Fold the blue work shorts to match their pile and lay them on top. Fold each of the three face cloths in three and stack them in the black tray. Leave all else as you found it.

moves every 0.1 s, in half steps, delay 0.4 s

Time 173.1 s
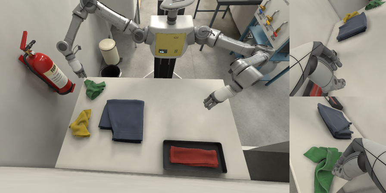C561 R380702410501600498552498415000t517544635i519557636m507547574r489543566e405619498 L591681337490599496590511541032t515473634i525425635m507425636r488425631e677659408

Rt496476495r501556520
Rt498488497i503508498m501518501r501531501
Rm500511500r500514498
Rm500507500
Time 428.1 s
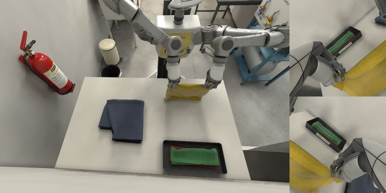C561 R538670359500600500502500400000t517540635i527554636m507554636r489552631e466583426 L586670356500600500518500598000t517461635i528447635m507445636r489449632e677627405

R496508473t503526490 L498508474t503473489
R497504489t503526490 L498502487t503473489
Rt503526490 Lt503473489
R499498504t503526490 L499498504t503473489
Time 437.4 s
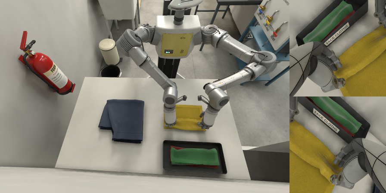C561 R535717326502596529503529404028t515528634i525573635m506573635r489573631e479615391 L585716323502596529518471594028t515471634i525428635m506427635r488427631e661651385

R499502523 L499502523
R499500529 L502500528
R500498532 L500500532
R502498534e500488506 L502498534
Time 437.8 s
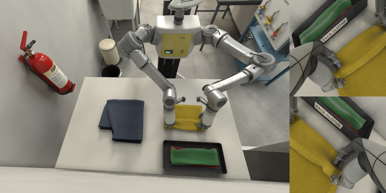C561 R536721328502596529503529404028t515528634i525573635m506573635r489573631e479616391 L585721325502596529518471594028t515471634i525428635m506427635r488427631e663654385

R500496538498500499500e497486510 L500496538497500501500
R502494540494500500500e482494509 L502492540494500500500
R501488544485500501500e463502509 L503486543485500500500e524492518
R500484546477500501500e461502511 L501482544477500501500
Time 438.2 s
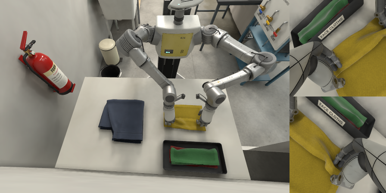C561 R536721334502596529503529404028t515528634i525573635m506573635r489573631e478614392 L585721331502596529518471594028t515471634i525428635m506427635r488427631e665654387

R500484546475500500500e465502510 L501484544474500502500
R503490543477500501500 L501490542477500501500
R503494537479500502500 L503494537479500502500
R501496530480500502500 L500498532480500502500
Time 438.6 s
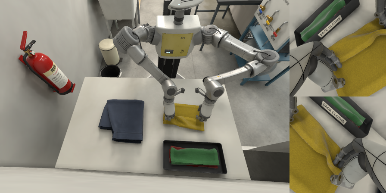C561 R536719341501598519502519402028t515528634i525573635m506573635r489573631e472612395 L586719338501598519518481597028t515471634i525428635m506427635r488427631e671652391

R499498523485500501500 L500498525485500501500
R500500519489498501500 L500498519489500501500
R499500510494498500500
R499498504498500499500 L499500504498500499500
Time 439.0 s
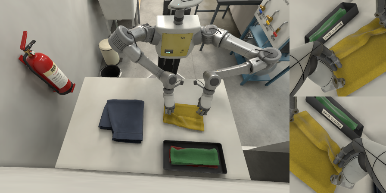C561 R537718348500600503502503400028t515528634i525573635m506573635r489573631e467613396 L586718345500600502518498598028t515471634i525428635m506427635r488427631e676655395

hold
R499498502
Rt500498500i500502500m500502500r500503500
R501496498t499495500i500506500m500506500r500506500
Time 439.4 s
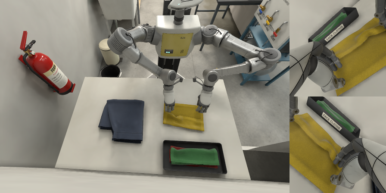C561 R537718350500600497503497400028t515528634i525573635m506573635r489573631e466615396 L586718347500600497518503598028t515471634i525428635m506427635r488427631e677656396

R501494490498502499500t499492500i500509500m500509500r500509500
R503494484t498490500i500510500m500510500r500510500
R504492480498502499500t498489500i500510500m500510500r500511500
R507492477498502499500t498491500i500509500m500509500r500509500e516498495
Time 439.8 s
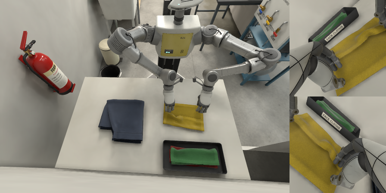C561 R537718350500600498503498400033t515526634i525575635m506575635r489576631e466615396 L586718347500600497518503598028t515471634i525428635m506427635r488427631e677656396

R508492475496504499500m500505500
R506496475
R504498474496504501500
R507500473
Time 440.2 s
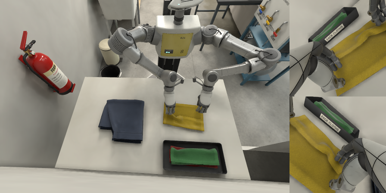C561 R538717345500600497501497400058t513514634i525588636m506588635r489589631e468614395 L586718347500600497518503598028t515471634i525428635m506427635r488427631e677656396

R507502473
R505504477498502499500
R504506482
R503510490498502499500
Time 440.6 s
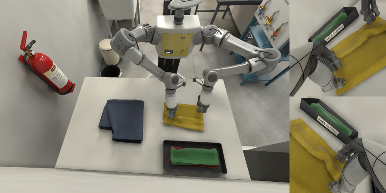C561 R540716340500600494499494400063t512511634i525591635m506590635r489591631e471615393 L586718347500600497518503598028t515471634i525428635m506427635r488427631e677656396

R501512496e507512492
R498514499498500499500e504510493
R497516501
R497516503
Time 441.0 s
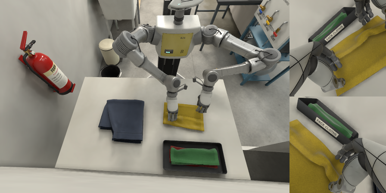C561 R541718335500600494498494400063t512511634i525591635m506590635r489591631e473618392 L586718347500600497518503598028t515471634i525428635m506427635r488427631e677656396

R499512504
R499506502
hold
hold
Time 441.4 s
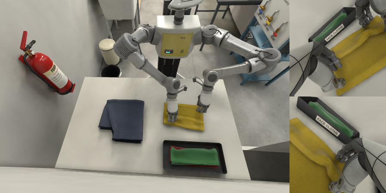C561 R541721335500600493497493400063t512511634i525591635m506590635r489591631e473620390 L586718347500600497518503598028t515471634i525428635m506427635r488427631e677656396

hold
R497502501
R497508501502500501500
R499510504
R499510504503500499500
hold
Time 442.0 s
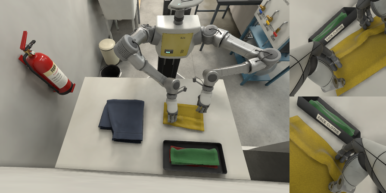C561 R541722335500600493498493400063t512511634i525591635m506590635r489591631e473621390 L586718347500600497518503598028t515471634i525428635m506427635r488427631e677656396

hold
R499500502
hold
Rt500498500m500501500r500501500
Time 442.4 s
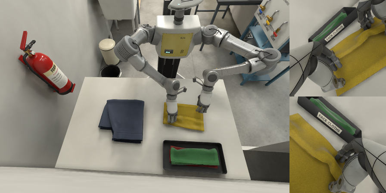C561 R541725335500600495497495400063t512511634i525591635m506590635r489591631e473622389 L586718347500600497518503598028t515471634i525428635m506427635r488427631e677656396

R498500499t499495500i500504500m500505500r500504500
R499500497t498490500i499509500m500510500r500508500
R497500495t498486499i499513499m500515499r500510500
R497500495t498486499i500512499m500513499
R499500496t498489498i500509499m500509499
R499500497t499493499m500505500
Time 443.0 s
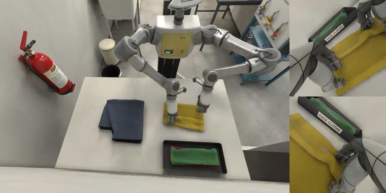C561 R541725335500600495497495400068t512509634i525593636m506593635r489594631e473622389 L586718347500600497518503598028t515471634i525428635m506427635r488427631e677656396

R499498496t499500500i500499500m500501500r500499500
R497498495t500513502i500491502m500494501r500496500
R497500495t501523502i500485502m500491501
R499500497t501526501i500485502m500491501r500497500
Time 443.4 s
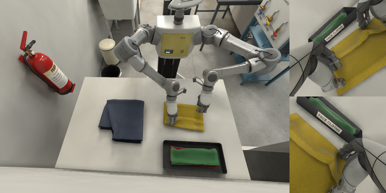C561 R541725334500600495498495400095t510496633i524607635m507607634r489603631e474623389 L586718347500600497518503598028t515471634i525428635m506427635r488427631e677656396

Rt500518499i500490500m500493500r500497500
Rt499507499m500495500r500495500
Rt499503498i500493498m500492499r500492500
Rt499500499m500491500r500490500
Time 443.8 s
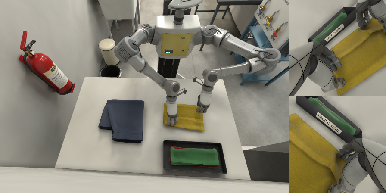C561 R541725332500600495498495400073t512509635i524596636m507600635r489599631e474623389 L586718347500600497518503598028t515471634i525428635m506427635r488427631e677656396

Rt499500499i500495499r500489500
Rt499500500i500497500m500495500r500491500
Rr500493500
Rt499499500m500497500
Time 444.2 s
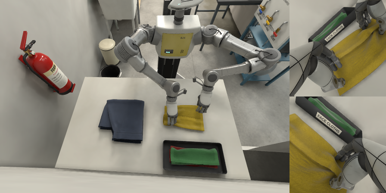C561 R541725332500600495497495400052t514521634i524587635m506591635r489592631e474623389 L586718347500600497518503598028t515471634i525428635m506427635r488427631e677656396

Ri500499500r500497500
Rm500498500
hold
hold
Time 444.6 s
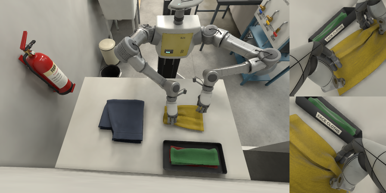C561 R541725332500600494498495400047t514521634i524583635m506586635r489580631e474623389 L586718347500600497518503598028t515471634i525428635m506427635r488427631e677656396

hold
Rt500499500
R497500501497500501500t500502500i500498500m500498500
R497498503493500502500t500507500i500495500m500496500
R498496506487500500500t500509499i500495500r500499500
R498494506479500500500t500506500i500496500m500497500r500498500e496516494
R498494506473500500500t500502500i500497500m500497500r500496500
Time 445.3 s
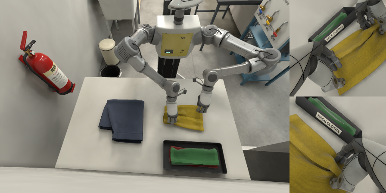C561 R541725332500600494498494400047t514520633i524582635m506584635r489578631e474623389 L586718347500600497518503598028t515471634i525428635m506427635r488427631e677656396

R499494508468500500500t499494501i500503500m500500501r500503500
R498494512466500502500t499491500i500506500m500503500r500507500
R499492516464500501500t499492500e490548484
R500494519468500500500t499495500m500502500e490556484
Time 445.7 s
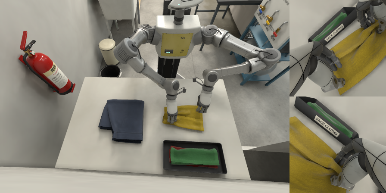C561 R540724332499598481498481402034t515528633i524577635m506580635r489576631e473625388 L586718347500600497518503598028t515471634i525428635m506427635r488427631e677656396

R500496519477500499500t499496500
R500498519
R500500521494500500500t499497501e496518494
R500500521e491524495
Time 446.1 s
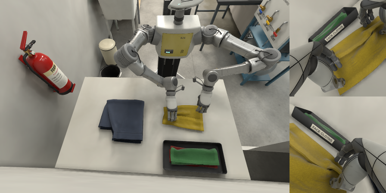C561 R541722334499591459498459409046t514520634i524582635m506582635r489583631e471633385 L586718347500600497518503598028t515471634i525428635m506427635r488427631e677656396

R498500520e484526497
R498500520e488522498
R498502518t499497500
R498500512
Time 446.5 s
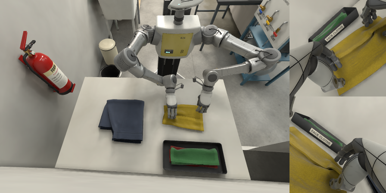C561 R541722338499588453498453412046t514520634i524583635m506583635r489583631e470637384 L586718347500600497518503598028t515471634i525428635m506427635r488427631e677656396

Rt499496500
R499500504
Rt499496500
hold
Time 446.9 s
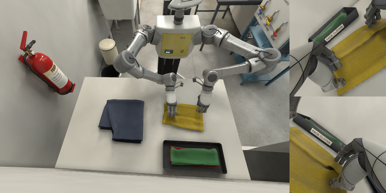C561 R541722341499588453498453412046t514520634i524583635m506583635r489583631e468640384 L586718347500600497518503598028t515471634i525428635m506427635r488427631e677656396

R499500504t499495500
R498500506
R499502510
R500502515
R501502517t499496501
R500502515502500501500
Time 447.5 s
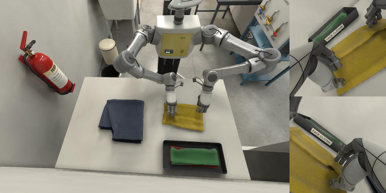C561 R541722342499588453498453412047t513519634i524583635m506583635r489583631e468640384 L586718347500600497518503598028t515471634i525428635m506427635r488427631e677656396

R499500510504500499500
R498496506506502500500
R499492502506500500500
R499488502506500500500
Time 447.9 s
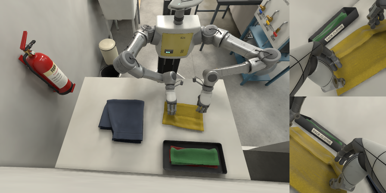C561 R541722344499589454498454411046t514520634i524583635m506583635r489583631e469640384 L586718347500600497518503598028t515471634i525428635m506427635r488427631e677656396

R499488502506500500500
Rt500501499
Rt501503499
R497498501
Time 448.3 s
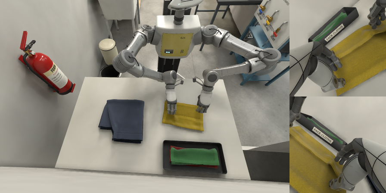C561 R541721345499591458498458409050t513516635i524583635m506583635r489583631e468638385 L586718347500600497518503598028t515471634i525428635m506427635r488427631e677656396

Rt500502500
hold
R499498502m500499500r500499500
R498494506504500499500t501504500i500496500m500495500r500496500e501488504 L499498502500502500500
R497490510511500499500t501507500i500493500r500495500 L501498503500504500500
R496486518517502499500t501505500m500495500r500495500 L503498503500504500500
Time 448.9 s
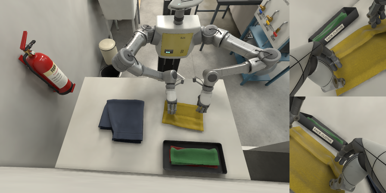C561 R541720345499591459498459409048t513519634i524583635m506583635r489583631e467637385 L586718347500600497518503598028t515471634i525428635m506427635r488427631e677656396

R495484523523502499500t501504500i500496500m500495500r500495500 L503498505500506500500
R496486526526502498500t501503500i500496500m500495500r500495500 L503498505500506500500
R494490525528502498500t501504500 L505498504500506500500
R496498526530502499500t500507498i500496499m500498499e496470513 L505500504500506500500
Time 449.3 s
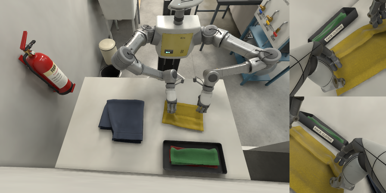C561 R541719347499594465497465406036t514524634i524576635m506577635r489578631e466634387 L587718347500600497520503598028t515471634i525428635m506427635r488427631e678656397

R496502524528502498500t500499500i500501500m500499500 L505500504500506500500
R498504520523502499500t500501500i501500500 L503500503
R497504516517502499500t501511498i500494499m500497499 L503502503500504500500
Rt502522494i499488497m500494498
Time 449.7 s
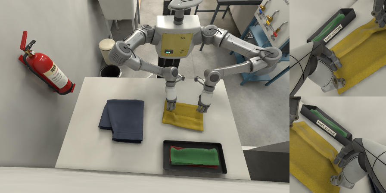C561 R540717352500599484495484401027t515529634i524572635m506572635r489573631e464628390 L588718348500600498524502597028t515471634i525428635m506427635r488427631e680656398

R499500504504500501500t499497501i500502501m500501501
R499498502502500501500m500504501
Rm500504501
hold
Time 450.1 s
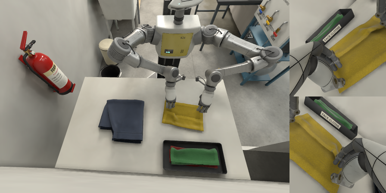C561 R540719356500600497494497400011t517540631i524566633m506569634r489573631e463625391 L589718348500600498527502596028t515471634i525428635m506427635r488427631e681656399

hold
hold
hold
hold
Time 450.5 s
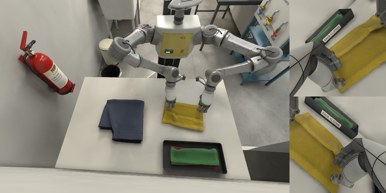C561 R540718356500600498494498400027t515529634i525572636m506572635r489573631e463625391 L589718348500600498527502596028t515471634i525428635m506427635r488427631e681656399

R498504506500502500500 L499504504500502500500
R499510510500504500500 L499508504500504500500
R498514514500506500500 L498514506500506500500
R500516515498508499500 L499516504500508500500
R500518513 L499518504
R500518506500502500500 L501516503
R497516503 L499514504
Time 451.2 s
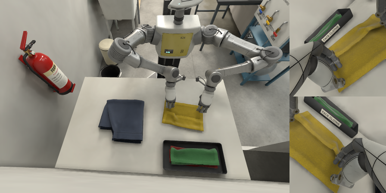C561 R540720357500600498492498400027t515529634i525573636m506572635r489573631e464626391 L589720348500600498529502596028t515471634i525428635m506427635r488427631e681657400

R497512501 L497510501
L497506501
R499504502 L499504502
hold
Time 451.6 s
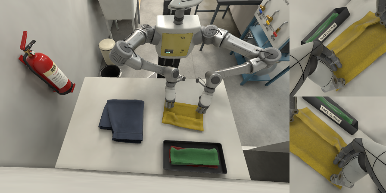C561 R540724358500600497489498401027t515529634i525573636m506572635r489573631e465629389 L589724349500600498532502595028t515471634i525428635m506427635r488427631e682660400

Rt500499500
hold
hold
R498502499t501504500i500496500m500497500r500497500 L498500499t500497500i500502500m500503500r500503500
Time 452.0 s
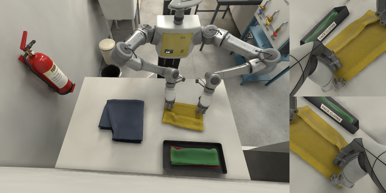C561 R540725359500600497489497401027t515529634i525573636m506572635r489573631e465630388 L589725349499600498532502595028t515471634i525428635m506427635r488427631e682661400

R499502497i500494500m500495500r500495500 L497502497t501496500i500504500m500504500r500504500
R497504495t501505500i500494500r500495500 L497502495m500504500r500504500
R497504495t501504500i500494500m500495500r500495500 L497502495t501496500i500504500m500504500r500504500
R497502495t501504500i500494500m500496500r500495500 L497502497i500504500m500504500r500504500
R497502495t501504500i500494499m500496500r500495500e506500500 L495500496t500497500i500504500m500504500r500504500
R497502495t501504500i500493499m500495500r500495500 L496500494t500497500i500504500m500504500r500504500
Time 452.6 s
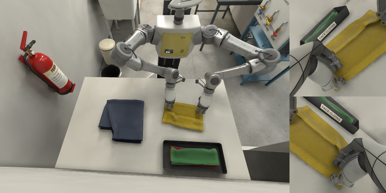C561 R540725358500600497489497401019t516532634i525568636m506568635r489569631e465630388 L588725348499600498532502595021t515468634i525431635m506431635r489431631e681661399

R497502495t501504500m500496500r500495500 L497502495t501497500i500504500m500504500r500504500e497498495
R497502495t501504500i500495500m500496500r500495500 L497500495t501496500i500504500m500504500r500505500e497496497
R497502495t501504500i500495500m500496500r500495500 L497500495i500504500m500504500r500505500e495502496
Rt501505500i500495500m500496500r500495500 Lt501496500i500504500m500504500r500505500e499504497
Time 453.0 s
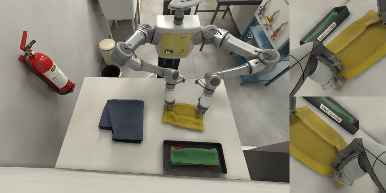C561 R539725356500600498489498401008t516537634i525561635m506562635r489562631e465630389 L588725347499600498532502595013t516465634i525436635m506436635r489436631e681661399

Rt500500499i499494499m500496500r500495500 Li500504500m500504500r500505500
Rt500500499m500495500r500495500 Lt501496500i500504500m500504500r500505500
R499504502m500495500 L499502502t501495500i500505500m500505500r500505500
Rt501504500i499498500m500500499 Lt501494500i500506499m500505500
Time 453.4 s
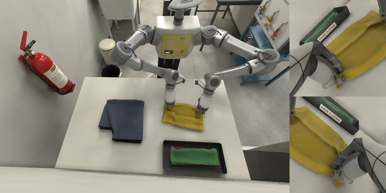C561 R539725355500600498489498401002t516538635i526556636m506558635r489556631e465630389 L588725346499600498532502595005t517462634i525441635m506441635r489442631e680660398

Rt501513497i498494498m500499499 Lt500498499m500506499
Rt502521493i497489495m500496497 Lt502487496i498507498m500504498
Rt503526490i496486494m499494497 Lt503478493i497511496m499506497
Rt503525490 Lt504471489i496515494m499507496
